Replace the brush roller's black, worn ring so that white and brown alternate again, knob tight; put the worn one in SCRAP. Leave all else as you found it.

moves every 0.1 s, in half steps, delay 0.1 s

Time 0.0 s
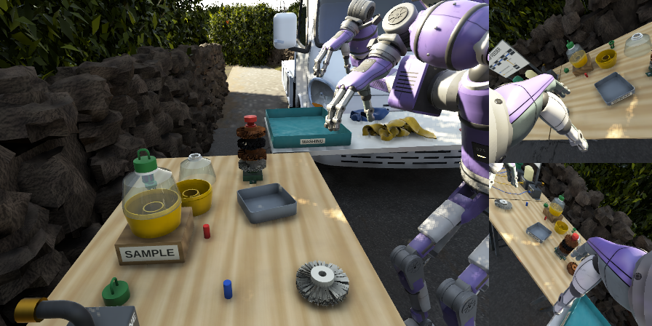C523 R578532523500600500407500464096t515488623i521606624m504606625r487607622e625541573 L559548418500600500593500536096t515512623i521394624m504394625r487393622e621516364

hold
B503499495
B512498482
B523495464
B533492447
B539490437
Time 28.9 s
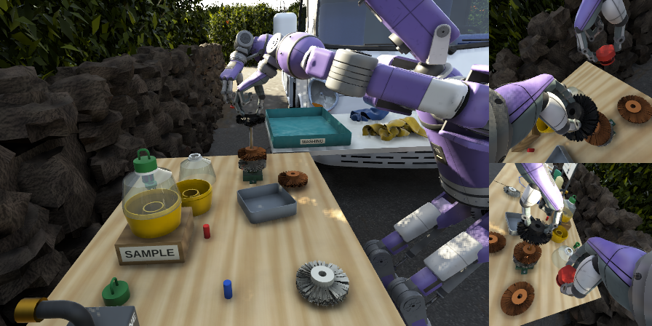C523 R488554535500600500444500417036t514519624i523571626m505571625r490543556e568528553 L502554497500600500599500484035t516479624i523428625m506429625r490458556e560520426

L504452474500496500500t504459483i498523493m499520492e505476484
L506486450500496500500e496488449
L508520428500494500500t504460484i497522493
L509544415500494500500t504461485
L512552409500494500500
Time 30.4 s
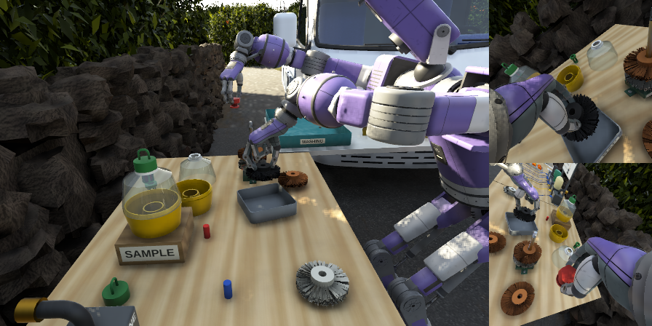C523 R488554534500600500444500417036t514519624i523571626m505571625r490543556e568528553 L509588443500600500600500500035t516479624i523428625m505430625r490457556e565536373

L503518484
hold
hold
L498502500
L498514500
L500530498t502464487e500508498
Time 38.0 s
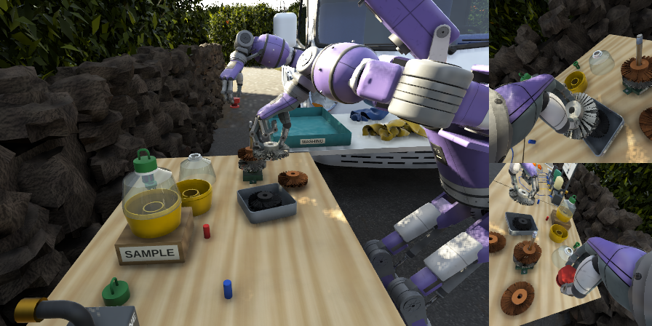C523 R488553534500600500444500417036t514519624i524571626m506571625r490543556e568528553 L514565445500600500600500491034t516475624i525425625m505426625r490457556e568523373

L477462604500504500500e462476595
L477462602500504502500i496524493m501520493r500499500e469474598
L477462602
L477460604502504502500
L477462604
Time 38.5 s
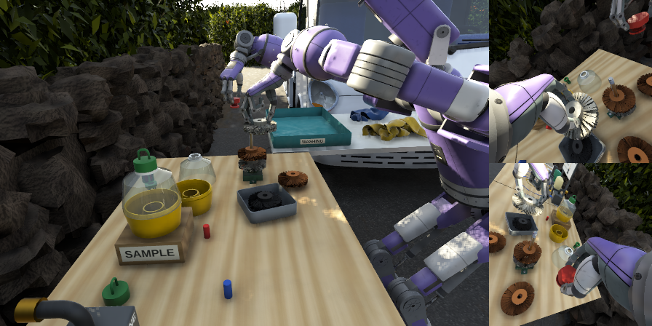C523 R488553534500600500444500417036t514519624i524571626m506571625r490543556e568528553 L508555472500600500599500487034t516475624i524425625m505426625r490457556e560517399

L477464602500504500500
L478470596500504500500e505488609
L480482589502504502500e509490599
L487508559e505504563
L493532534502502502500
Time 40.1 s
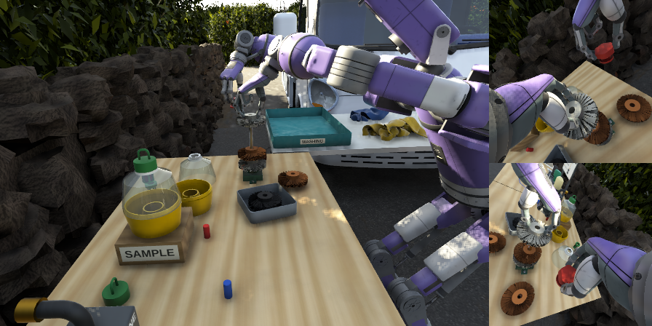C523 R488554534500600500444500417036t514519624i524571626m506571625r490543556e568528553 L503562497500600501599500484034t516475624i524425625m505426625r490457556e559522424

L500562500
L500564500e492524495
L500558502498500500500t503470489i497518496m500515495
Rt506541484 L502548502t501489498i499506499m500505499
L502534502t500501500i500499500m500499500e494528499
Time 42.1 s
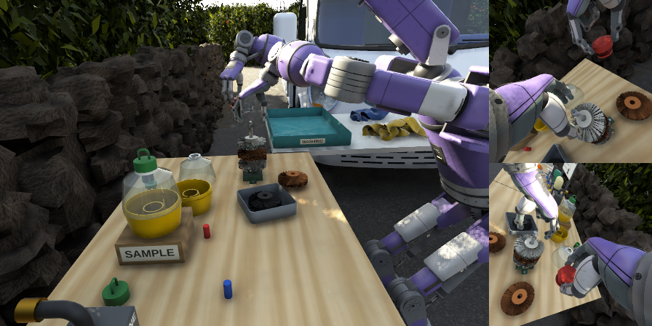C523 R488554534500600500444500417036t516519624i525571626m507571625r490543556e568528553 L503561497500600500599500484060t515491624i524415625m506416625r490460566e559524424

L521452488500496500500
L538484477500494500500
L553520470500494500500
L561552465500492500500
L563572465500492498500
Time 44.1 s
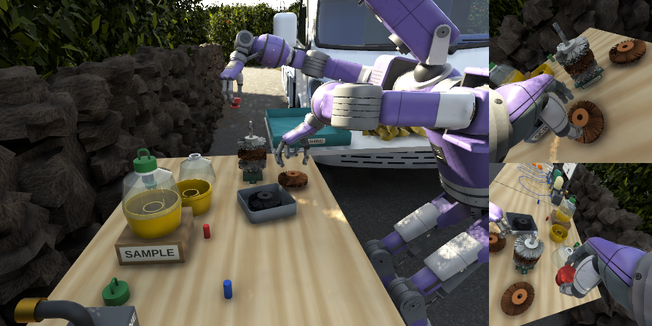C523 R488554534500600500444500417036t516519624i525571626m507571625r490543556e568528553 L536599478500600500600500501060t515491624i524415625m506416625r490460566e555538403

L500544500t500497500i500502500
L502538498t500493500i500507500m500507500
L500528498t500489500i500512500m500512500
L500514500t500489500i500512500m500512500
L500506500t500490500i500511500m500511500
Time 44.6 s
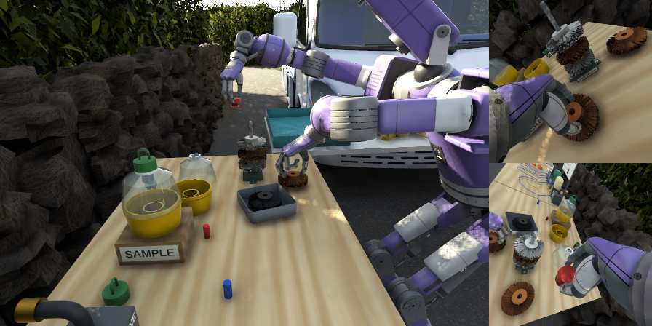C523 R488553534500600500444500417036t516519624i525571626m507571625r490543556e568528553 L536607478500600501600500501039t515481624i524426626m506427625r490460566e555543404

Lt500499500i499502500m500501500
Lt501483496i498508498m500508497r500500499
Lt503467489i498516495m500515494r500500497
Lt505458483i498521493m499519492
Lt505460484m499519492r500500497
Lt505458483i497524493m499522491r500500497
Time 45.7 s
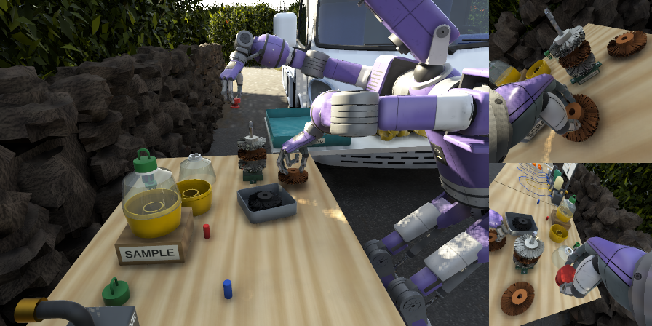C523 R488553535500600500444500417036t516519624i525571626m507571625r490543556e568527553 L535600478500600500600500500035t515478624i524428625m505429625r490459558e555538403

L473400516498506500500t504463486i497521494r500499498
L462400523498508500500r500499499
L456404524500508500500t504464487i497520494m500518493r500499499e509448515
L454404524502506500500r500498499
L454404526502506500500
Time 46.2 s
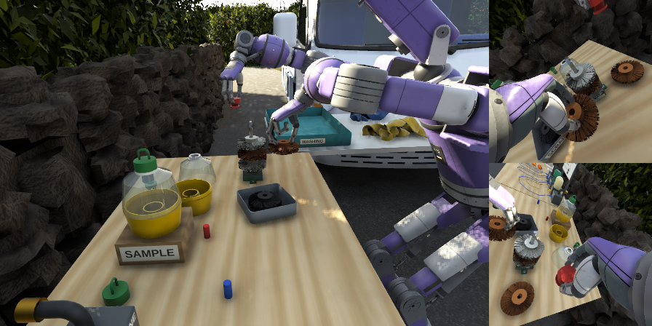C523 R488554534500600500444500417036t516519624i525571626m507571625r490543556e568528553 L526575483500600500600500494035t515479624i523428625m505429625r490457556e557526406

L451404528500506502500
L447408530500508502500
L445414531500508500500e510466549
L439422533500506500500e513468557
L435436536502506502500
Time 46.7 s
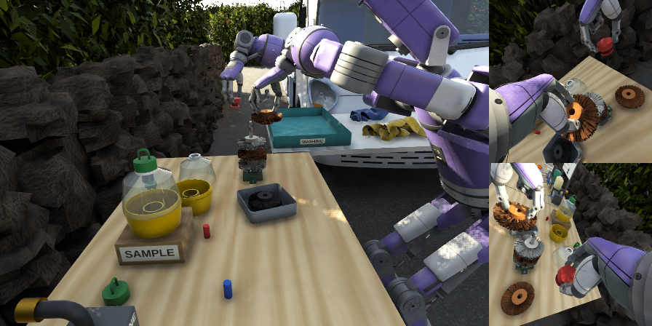C523 R488553534500600500444500417036t516519624i525571626m507571625r490543556e568528553 L512551491501600500599499488035t515479624i523428625m505429625r490456556e560517418

L443470531502506502500
L456500522500504502500
L473528514500502502500
L487544507500502502500
L496542504
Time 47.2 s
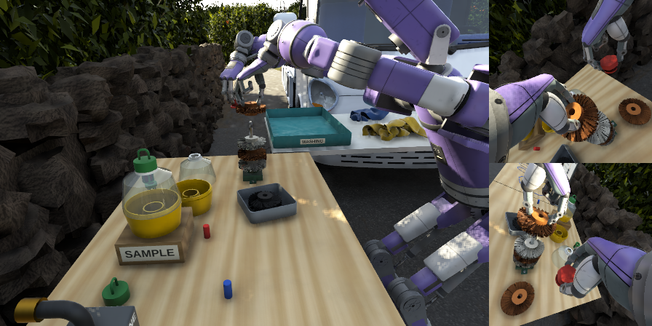C523 R488554535500600500444500417036t516519624i525571626m507571625r490543556e568528553 L502552497500600500599500484035t515479624i523428625m505429625r490456556e560519427

L498532500
L500524500
L500520498
L500512498
hold
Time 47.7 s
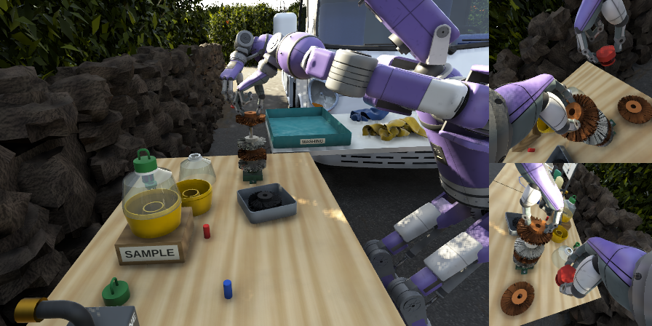C523 R488554534500600500444500417036t516519624i525571626m507571625r490543556e568528553 L502558497500600500599500484035t515479624i523428625m505429625r490456556e559523425

hold
L500510500t503465487
L500520500
L500526500
L500528500e496508498
L500528500e496510498
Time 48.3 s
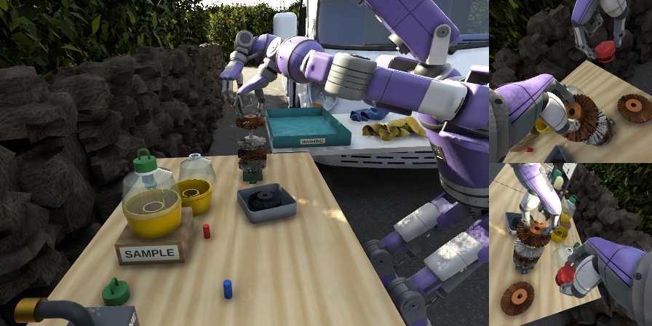C523 R488554535500600500444500417036t516519624i525571626m507571625r490543556e568528553 L502563497500600500599500484035t515479624i523428625m505429625r490456556e558525425

L500528500t502472491i499515496m500514495e496512496
L500528500t500490498i500505499m500505499e496514496
L500524500t500501500i500499500m500499500e498506496
L500514500t500501500i499498500m500499500e501504494
Lt500501500i499498500m500498500
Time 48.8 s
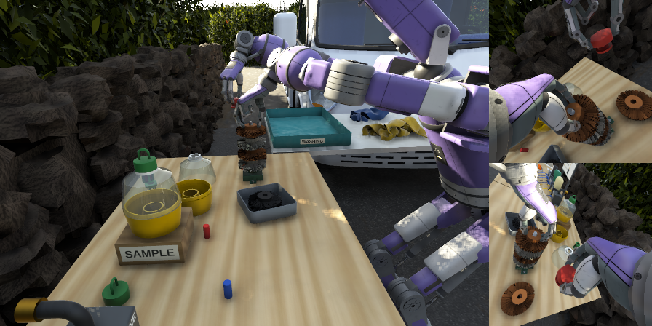C523 R488554534500600500444500417036t516519624i525571626m507571625r490543556e568528553 L502569497500600500599500484039t514481624i524427625m505428625r490456556e558527424

Lt500501500i500498500m500498500
Lt500506500i500495500m500495500r500501502
Lt501510500i500490500m500490500r500501505
Lt501507500i500493500m501492500r500501505
Lr500501505
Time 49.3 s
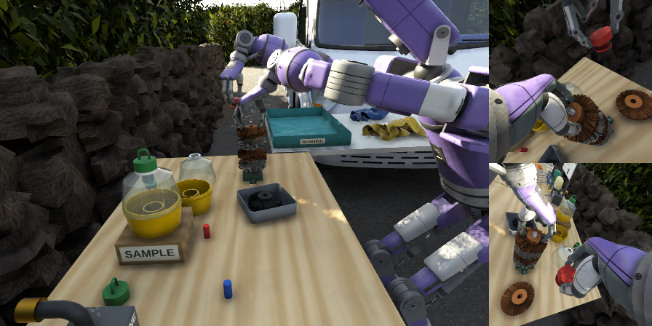C523 R488554535500600500444500417036t516519624i525571626m507571625r490543556e568528553 L502569497500600500599500484055t515489624i523418626m505419625r490458559e558527424

L500496500r500501505
L500480500t500499500r500502504
R502500496 L502458500t500499500r500501503
R508498481500494500500 L503438494
R518494459500488500500 L507430485
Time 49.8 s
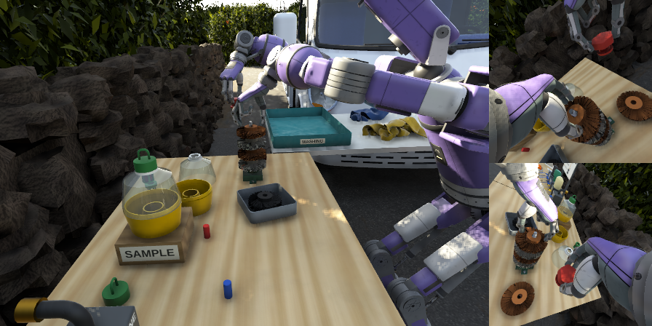C523 R488554534500600500444500417036t516519624i525571626m507571625r490543556e568528554 L502564497500600500599500484057t515489624i523417626m506417625r490460565e559524424

R528490430500480500500 L516446457
R534486409500472500500 L526466428e499478422
R537486397500468500500 L534484409e501486398
R539488395498468500500 L539494399e508492384
R538496405498470500500 L541500399e514500389
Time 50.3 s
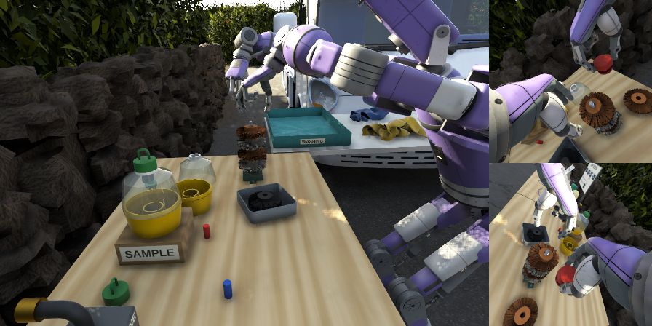C523 R496551513500600501464501407036t516519624i525571626m507571625r490543556e568527553 L508553481499600500599501484057t515489624i523417626m506417625r490459566e559519404

R536504415498472500500 L541500397e522502389
R525524440500478500500 L541500397e527506396
R513540469500484500500 L539500403e532506404
R503540490500490498500 L531502424
R500530498 L521500446
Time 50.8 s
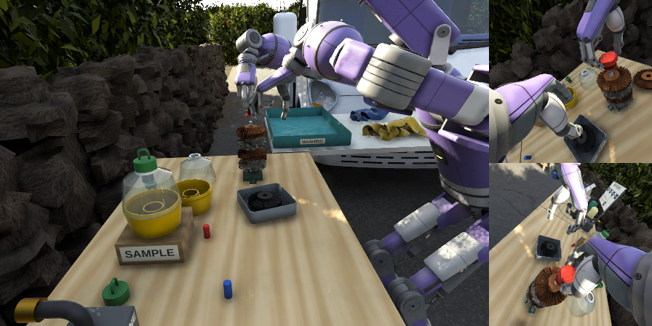C523 R502556497500600501483500401036t516519624i525571626m507571625r490543556e566530551 L518553455499600500599501484057t515489624i523417626m506417625r490459566e566520379

R500524500 L511502471
R500522502498506500500
R500514502500538500500t506542484i496477492m498480492
R500504502500576500500e540496550
R502500502500596500500 L502498500
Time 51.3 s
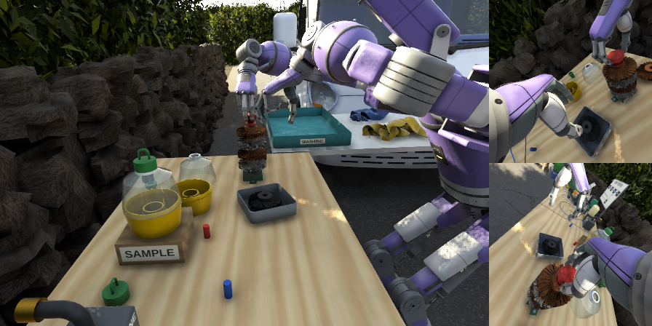C523 R502561497500600500468500405036t516519624i525571626m506571625r490543556e570531556 L520553450500600500599500484057t515489624i523417626m506417625r490459566e567521375

R502500502498600500500
R502502502500596500500e526474520
R504500500500598500500t506542483i496476492m500479492
R504500500500600500500
R502502500500600502500e486468473
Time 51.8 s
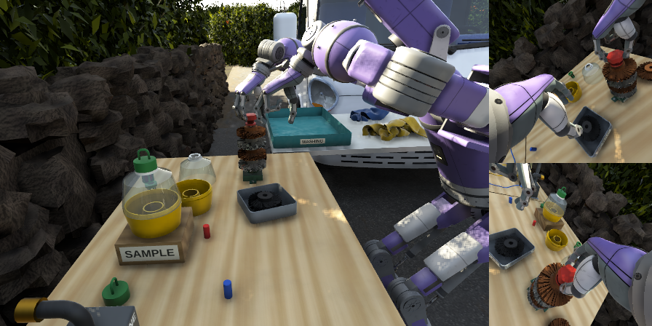C523 R502561497501600500407501463036t516520624i524571626m505571625r490543556e575524560 L520553450500600500599500484057t515489624i523417626m506417625r490459566e567521375

R502502500500600502500
R502500500500592500500
R502500498500562500500t504542484
hold
hold
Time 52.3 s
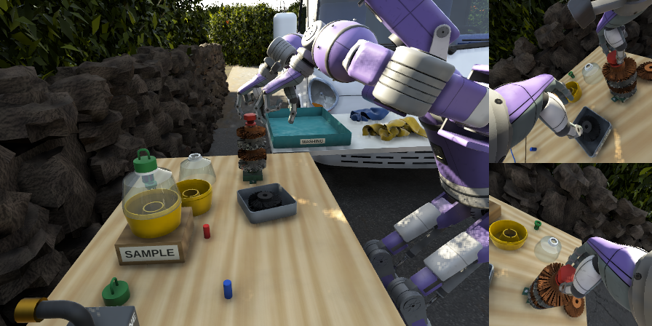C523 R502561497500600500405500533036t517520624i524572626m505571626r490543556e570518551 L520553450500600500599500484057t515489624i523417626m506417625r490459566e567521375

hold
hold
Rt503542484
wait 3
R496500500t501522494i499487497m500489496
R490500499t501500500i500499500m500499500
R479498492500492500500t500499500i500501500m500501500
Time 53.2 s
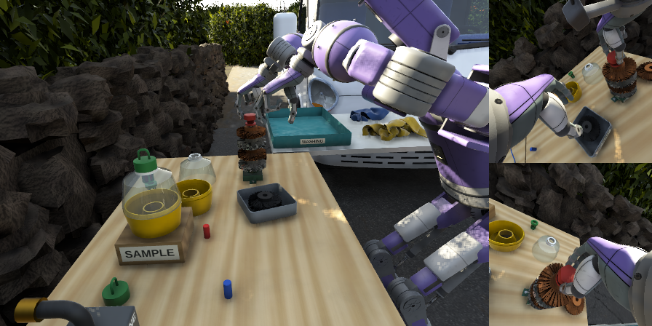C523 R502561497500600500406500533038t516517624i524571626m505571625r490543556e570518551 L520553450500600500599500484057t515489624i523417626m506417625r490459566e567521375

R467498483500482500500i500503500m500503500e485510485 L500500500
R457498482500478502500t501503499i500504500m500504500
R455500490500478502500t501505499i500504500m500504500
R455500506500478502500t499504500i500507500m500507500r500499504
R462500517500478502500t495503500i500509500m501509500r500497506
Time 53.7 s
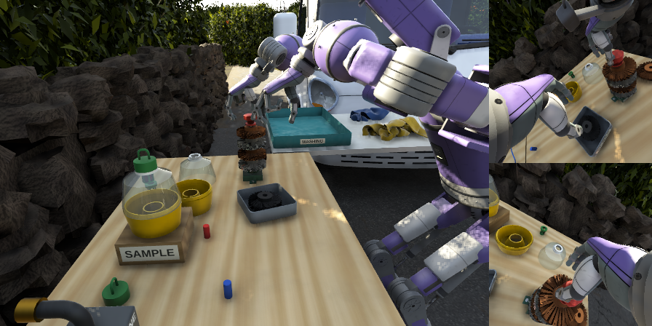C523 R493561493500600500401501516053t523508624i524577626m505576626r490542557e566520547 L520553450500600500599500484057t515489624i523417626m506417625r490459566e567521375

R473500528502478502500t491503500i500506500r500497507
R487500535502478500500t489503500r500499506
R503502536500476500500
R517502534500476500500t483494501
R532504521500476500500t481486501r500500501
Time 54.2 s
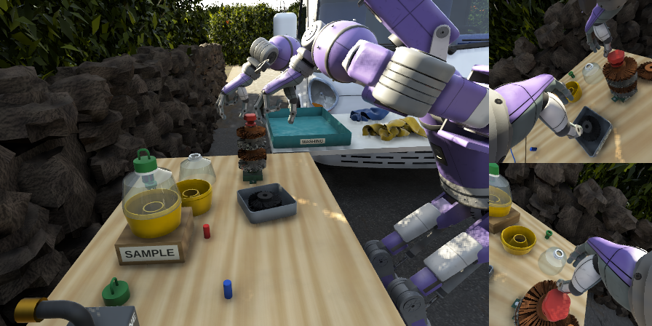C523 R489560500500600500400500497041t519527623i524583626m506583626r490540565e569522552 L520553450500600500599500484057t515489624i523417626m506417625r490459566e567521375

R540504503500476500500t485480501r500500501
R537504485500474500500t494479500
R528500474500476500500t501486499e505510510
R519500468500478500500t504493500
R509502465500478498500t507498500
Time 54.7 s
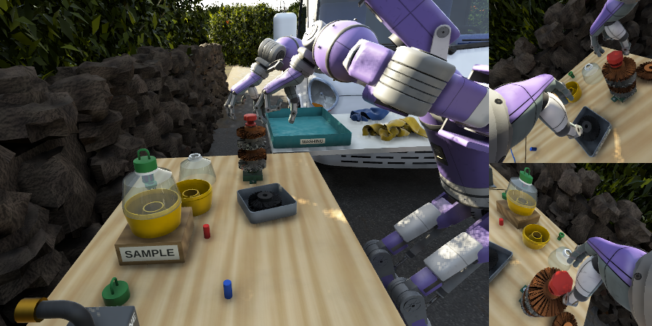C523 R498561496500600500403500476065t505502623i524583626m506583626r490540566e572524557 L520553450500600500599500484057t515489624i523417626m506417625r490459566e567521375

R497500464500478500500t508502501
R485500465500478500500t508506501
R474500474500478500500t507509501
R467502483500478500500t503513501
R466502501500478502500t498515500
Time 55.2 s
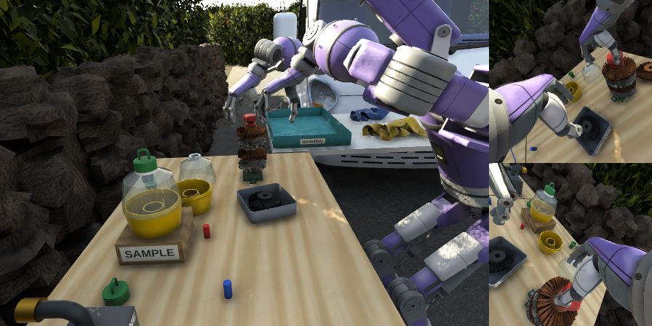C523 R495561488501600500409501458068t523500624i524583626m506583626r490540566e568525552 L520553450500600500599500484057t515489624i523417626m506417625r490459566e567521375

R469502515500478502500t493516500
R479504528500478500500t491512500
R489504537500478500500t485505500
R505506537500478500500t486495500
R519506532502476500500t487488500
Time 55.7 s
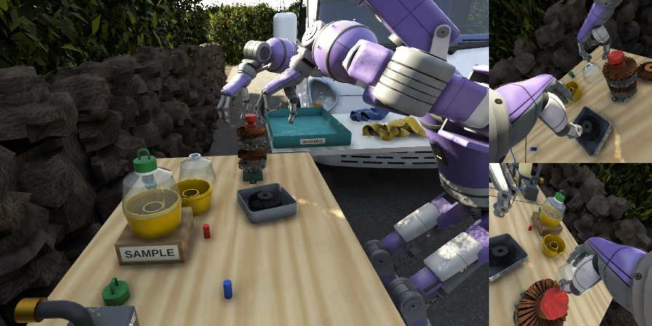C523 R491561493500600500419500441040t515528622i524583626m506583626r490540566e567527552 L520553450500600500599500484057t515489624i523417626m506417625r490459566e567521375

R532506521502476500500t492483501
R539506507500476500500t499480502
R541504492500478500500t505484502e509516517
R536502479500478498500t508490501e505512508
R527502470500478498500t511496501
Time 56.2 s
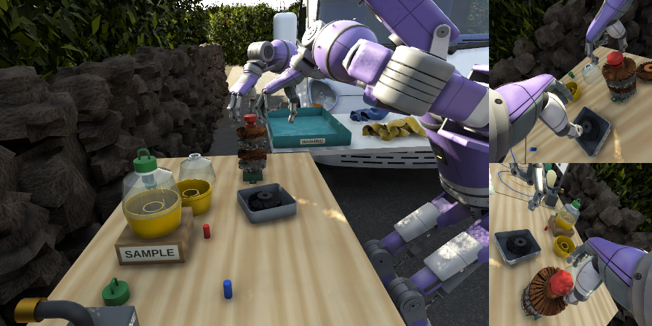C523 R499561494500600500433500426065t506503623i524583626m506583626r490540566e571530557 L520553450500600500599500484057t515489624i523417626m506417625r490459566e567521375

R515500465500478500500t511502501
R501500462498478500500t510506501
R489500463498480500500t506510501
R478502472500478500500t501513500
R473502486500478500500t496515500
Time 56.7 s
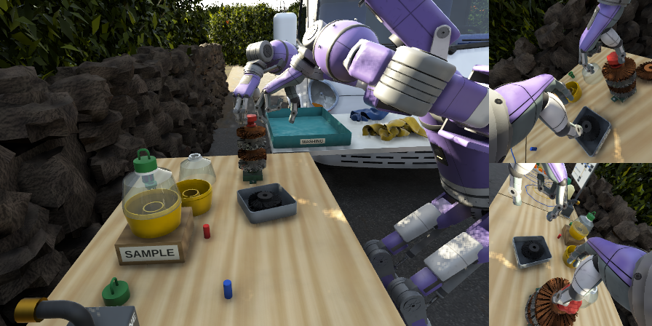C523 R500561485500600500449500414065t526503624i524583626m506583626r490540566e566530552 L520553450500600500599500484057t515489624i523417626m506417625r490459566e567521375

R470502501500480500500t491513500
R468504517500484500500t487507500
R475504530t486500500
R487506537500494500500t486492501
R507506539500486500500t490487501
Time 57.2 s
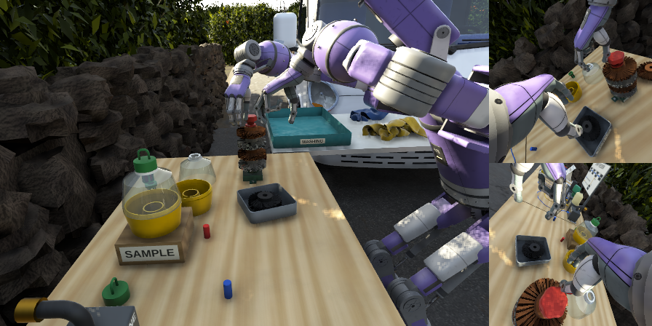C523 R494561487500600500459500409041t514526622i524583626m506583626r490540566e563531547 L520553450500600500599500484057t515489624i523417626m506417625r490459566e567521375

R521506536500474500500t495483502
R536506525502464500500t501480502
R543504514500464500500t506483501
R530500505500476498500t510490501
R514500501t512497501
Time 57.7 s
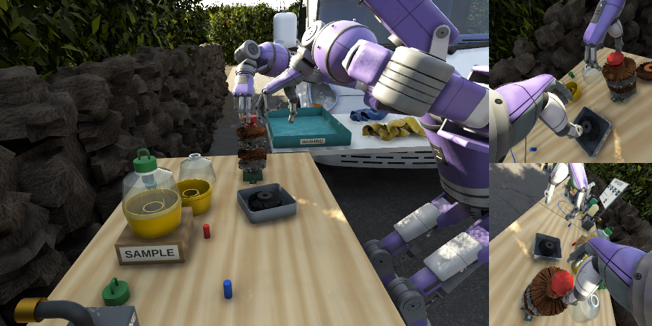C523 R501562493500600500483500401065t508503624i524583626m506583626r490540566e565533550 L520553450500600500599500484057t515489624i523417626m506417625r490459566e567521375

Rt509501501
Rt507505500
Rt504507500
Rt503508500
Rt502509500
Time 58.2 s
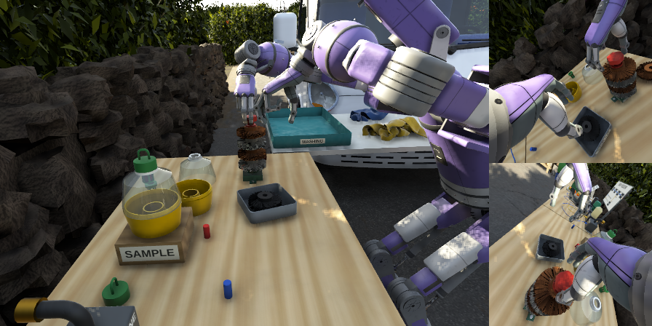C523 R501562493500600500484500401064t517503624i524583626m506583626r490540566e565533550 L520553450500600500599500484057t515489624i523417626m506417625r490459566e567521375

R505500494500510500500t501510500
R509500489500526500500t501511500e514506523
R510500483500536502500t501512500
R506500474498536502500t500513500
R499500470498526500500t499515500
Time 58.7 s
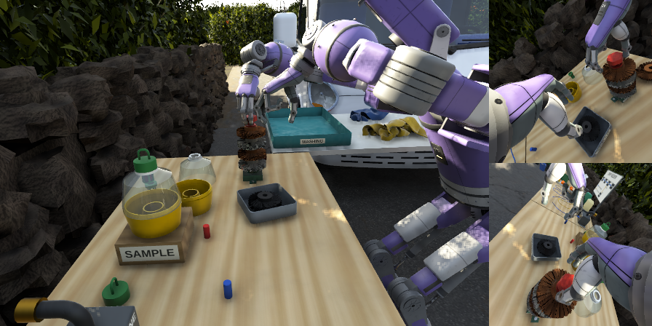C523 R503562491500600500464500407064t519504624i524583626m506583626r490540566e568533554 L520553450500600500599500484057t515489624i523417626m506417625r490459566e567521375

R493500467500512500500t498516500
R483500470t495516499
R474500478t492514499
R469502489t490508499
R466502501t489501500
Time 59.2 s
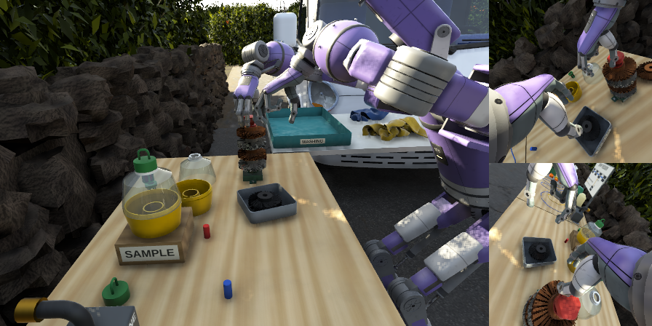C523 R500562484500600500459500409045t520523623i524583626m506583626r490540566e564531549 L520553450500600500599500484057t515489624i523417626m506417625r490459566e567521375

R469502511t490496500
R474502522t492491501
R483502529t494488501
R493502534t497485501
R491504535t501483501
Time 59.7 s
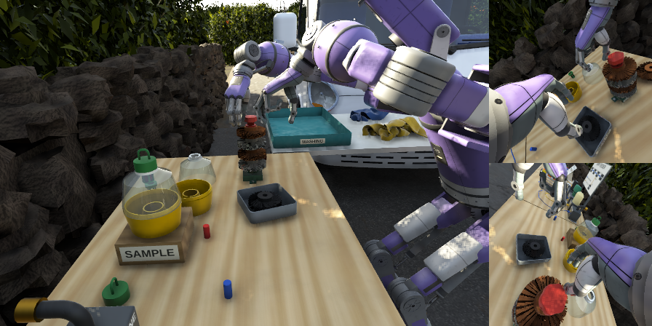C523 R494562488500600500459500409045t507523623i524583626m506583626r490540566e563531547 L520553450500600500599500484057t515489624i523417626m506417625r490459566e567521375

R483504533t505482501
R493502530500492500500t507486500
R518498528500480500500t505497500
R540498524500470500500t503503501
R555500515500462500500t502502501m500499500
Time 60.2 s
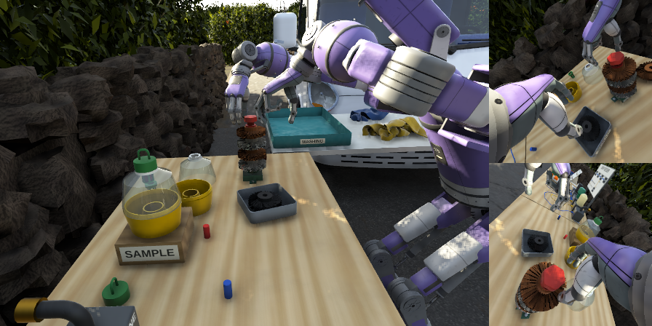C523 R496562496500600500471500404061t514506624i524583626m506583626r490540566e565532550 L520553450500600500599500484057t515489624i523417626m506417625r490459566e567521375

R544502506500470500500t501506500i500494500m500494500
R522500504t500511500i500489500m500488500
R506500503i500488500m500488500
R500500502t500511500i500487500m500487500
Rt500510499i500498499m500500499
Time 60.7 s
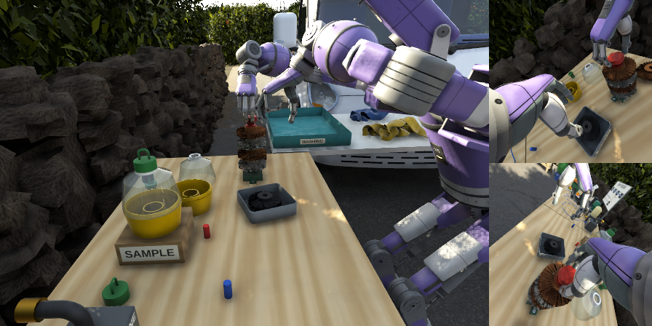C523 R502562497499600500484500401040t515517625i524572626m506572626r490540566e566533553 L520553450500600500599500484057t515489624i523417626m506417625r490459566e567521375

Ri499494498m500495497 L500500500
Rt502525494i498486496m500487495r500500497
Rt504538486i497477493m500478491
R500500502500520500500t504540484i497476492m500477491r500500497e507506515
R500500502500554500500t504542484i496474492m499476491r500500497
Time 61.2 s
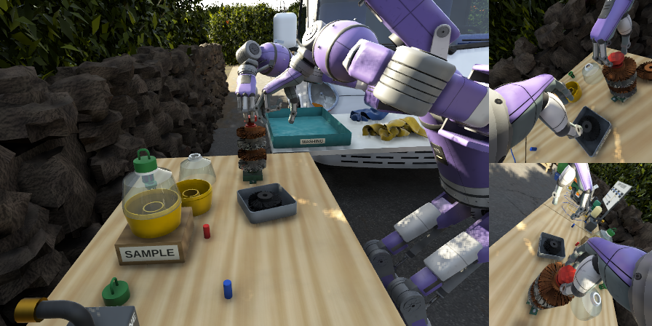C523 R502562497500600500479500402036t515520624i525571625m507572625r490540563e567534553 L520553450500600500599500484057t515489624i523417626m506417625r490459566e567521375

R500500502500578500500
R500500502500586500500r500500497
R500500504500586500500t506542483i496476492r500501497e528480527
R500500504500586500500
R500500504500588500500t508542483r500501498
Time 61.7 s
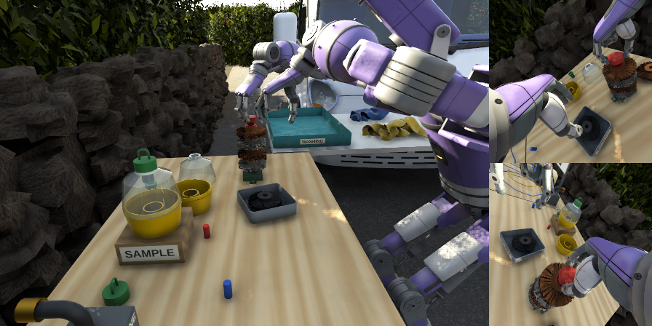C523 R502562497500600500420500440036t512520624i526570626m506572626r490541558e574529561 L520553450500600500599500484057t515489624i523417626m506417625r490459566e567521375

R500500504500590500500e499472490
R500500504500590500500t510541484i495476492r500501498
R499500506500588500500
R499500506502568500500t515540485i495477492r500501499e481482470
R499500508502536500500t517538486i495479493
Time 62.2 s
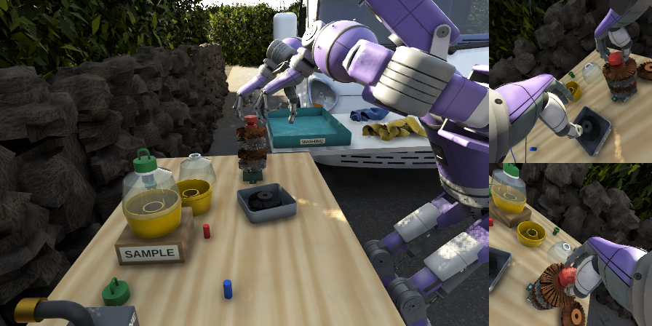C523 R502562496499600500400499507034t505521623i526568625m507573626r490542556e572523556 L520553450500600500599500484057t515489624i523417626m506417625r490459566e567521375

R501500508t520537487i495481494m499477491
Rt521535488i495482494m499478491
Rt522533489i495483494m498479492
R501500506500528498500t522532490
R501500506500562498500t522533489i495482494
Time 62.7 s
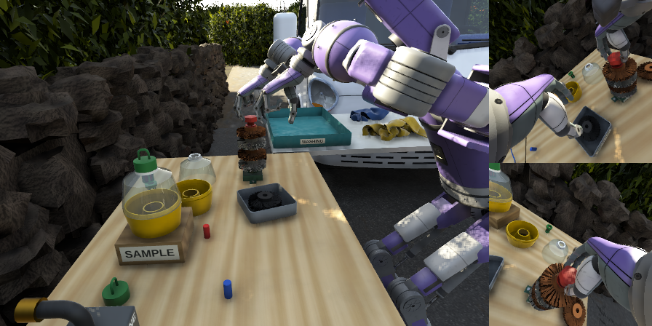C523 R502562497499600500401499515035t507521624i526570625m506572626r490543556e571522555 L520553450500600500599500484057t515489624i523417626m506417625r490459566e567521375

R502500502500564498500t522535488i495479494
R502498496502536500500t522537486i495476492
Rt522538485
Ri495475491m501486494
Rt522536486m501486495
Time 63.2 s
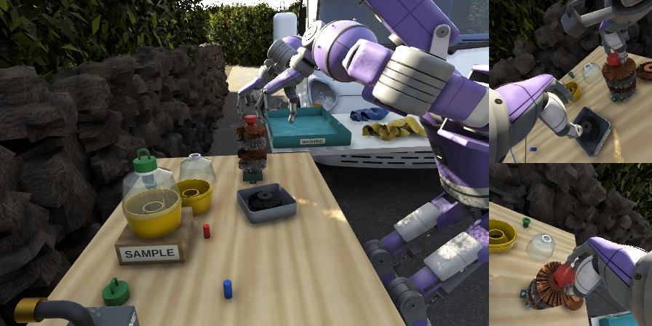C523 R502562499499600501409499542032t508522623i526571626m505567624r490543556e568520550 L520553450500600500599500484057t515489624i523417626m506417625r490459566e567521375

R499500490498524498500
R499500488498558498500
R499498488500562500500e471490443
R497498484t510532490i496480495
R495498484498512500500t511529491i496481495
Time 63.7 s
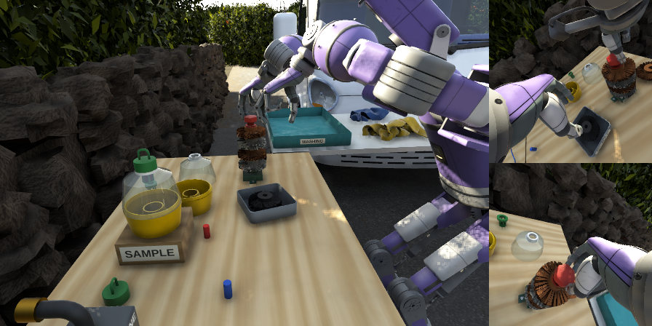C523 R503562499500600501426499567027t505524623i525570625m506564624r490543556e565518543 L520553450500600500599500484057t515489624i523417626m506417625r490459566e567521375

R495498484498504500500
Rt514524494i498483495m500491496
Rt513520496i498485496m500492497
Rt507510499i499493499m500496499
Rt500500499i499500500m501500500
Rt501499500i500501500m500501500
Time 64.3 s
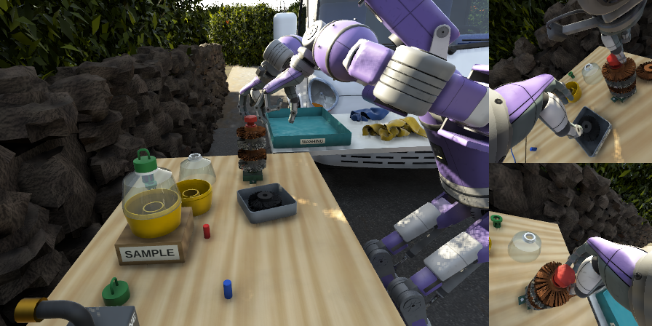C523 R503562499500600501428499569028t502524622i525571626m505565624r490543556e564518543 L520553450500600500599500484057t515489624i523417626m506417625r490459566e567521375

Rt502498500i500501500m500501500
Rt502498500i500501499m500500499
Rt502497500i500502499m501501499
Rt507492501i499507499m501507499r500499504
Rt511486502i499512500m502514500r500498506
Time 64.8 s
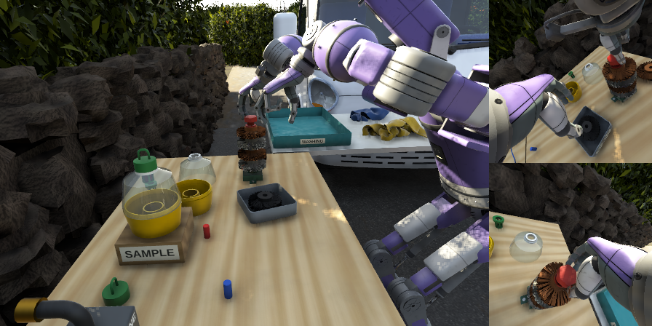C523 R502562497500600500428500569038t503520622i524575625m505571625r490543556e564518542 L520553450500600500599500484057t515489624i523417626m506417625r490459566e567521375

Rt510490502i499508500m502515500r500498507
Rt506496501i500502500m501508500r500499505
Rm500501500r500500504
Rt501502500m500497500
Rt501501500
